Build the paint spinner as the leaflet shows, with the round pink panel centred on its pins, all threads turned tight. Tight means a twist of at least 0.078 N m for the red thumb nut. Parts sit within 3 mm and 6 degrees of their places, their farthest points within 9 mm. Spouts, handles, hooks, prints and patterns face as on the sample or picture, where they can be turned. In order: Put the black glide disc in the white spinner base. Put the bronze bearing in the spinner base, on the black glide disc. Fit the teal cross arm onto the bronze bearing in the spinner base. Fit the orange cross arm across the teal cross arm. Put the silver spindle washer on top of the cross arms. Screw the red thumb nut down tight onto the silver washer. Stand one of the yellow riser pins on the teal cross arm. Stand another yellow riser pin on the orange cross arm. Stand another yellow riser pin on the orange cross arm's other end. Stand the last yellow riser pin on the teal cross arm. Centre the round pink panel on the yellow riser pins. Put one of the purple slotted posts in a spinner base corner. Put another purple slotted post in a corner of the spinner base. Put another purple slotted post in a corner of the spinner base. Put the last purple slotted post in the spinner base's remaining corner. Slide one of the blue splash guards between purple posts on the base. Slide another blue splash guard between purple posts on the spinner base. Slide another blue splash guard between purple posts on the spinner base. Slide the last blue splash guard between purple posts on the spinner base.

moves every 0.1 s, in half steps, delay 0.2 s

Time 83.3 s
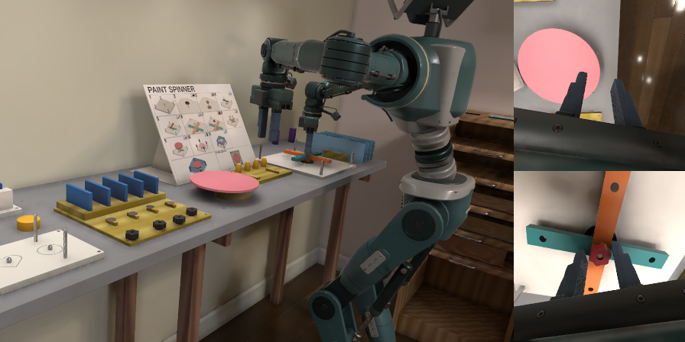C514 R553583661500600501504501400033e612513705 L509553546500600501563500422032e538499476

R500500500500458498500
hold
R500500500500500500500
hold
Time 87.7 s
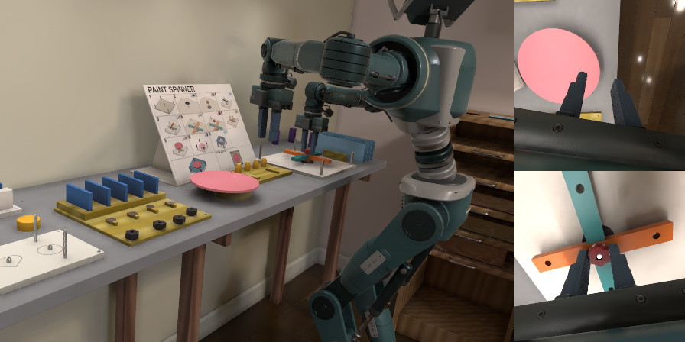C514 R553583660500600500579500438026e616534701 L509553546500600501563501422032e538499476

R501500506502500500510
R501500506502500500507
R500500502500498498500
hold
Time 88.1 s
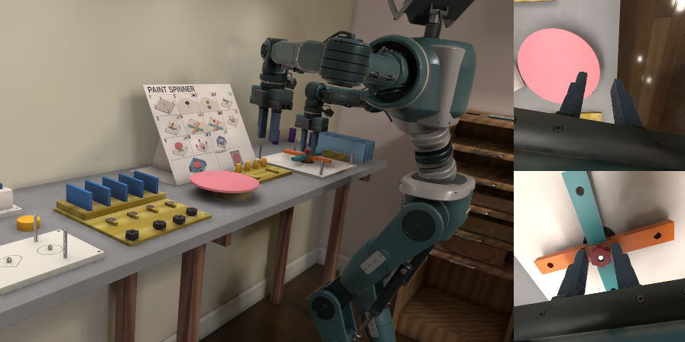C514 R553583661499600501578501438033e617533701 L509553546500600501563500422032e538499476

R500500498500492500500
R502500498500454500500
R502500500500412500500
R500500500500394500500
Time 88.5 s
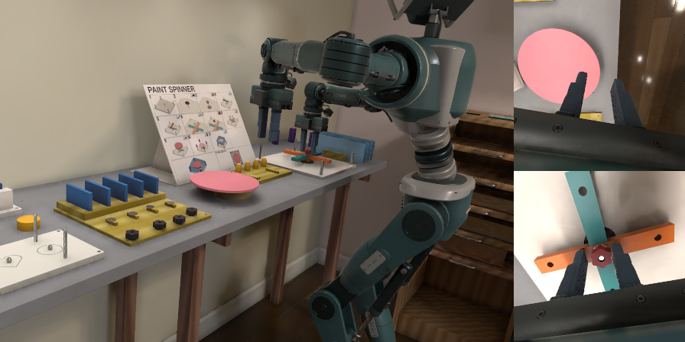C514 R553584661500600501587500450033e616533701 L509553546500600501563500422032e538499476

R498500500498390500500
R498500498498390500500
R500500500500390500500e497476506
R500500500500390502500
